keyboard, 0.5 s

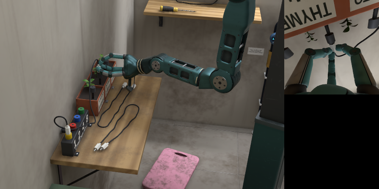R -152 811 1510, -100 -5 -1, 4 -72 -70, 4, tips 0 -7 147, 17 10 153, -5 3 148. Base. Camera 955, 1 53 85, 100 -2 0

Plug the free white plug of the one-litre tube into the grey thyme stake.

> d1 f4 z35
